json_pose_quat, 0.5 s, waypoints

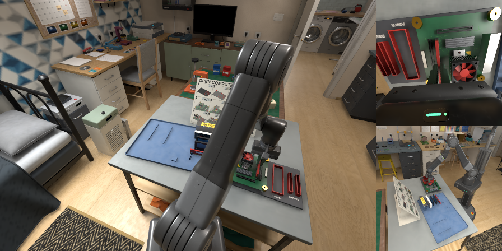R 409 -361 73, 0 0 -100, 41 91 0, 6. Base. Camera -84 -4 744, 76 -2 -65, -3 -100 0
{"arm": {"position": [0.409, -0.361, 0.073], "rotation": [0.002, -0.212, -0.977, -0.001], "gripper": 0.006}, "base": [0.000, 0.000, 0.000]}

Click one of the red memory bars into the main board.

{"arm": {"position": [0.409, -0.361, 0.064], "gripper": 0.000}}
